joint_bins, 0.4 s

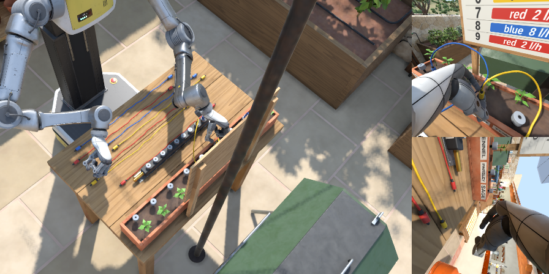R joints 40 60 -76 114 -1 -100 53, 577 -422 115, 0 -82 -57, 100 0 0, 11, tips 17 32 122, 18 70 123, 7 47 80, -11 43 72. L joints 48 12 -44 67 2 -67 111, 830 42 118, 38 -43 -82, -71 -71 4, 14, tips 16 -29 122, 18 -72 124, 7 -47 80, -11 -44 71. Torso joints 788. Base. Camera 1229 -707 1708, -25 41 -88, 72 68 11

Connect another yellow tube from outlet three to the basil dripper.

128 128 128 128 128 128 128 27 128 128 128 128 128 128 128 128 128 128 128 128 128 128 129 130 128 127 127 35 128 128 128 128 128 128 128 128 128 128 128 128 128 128 128 128
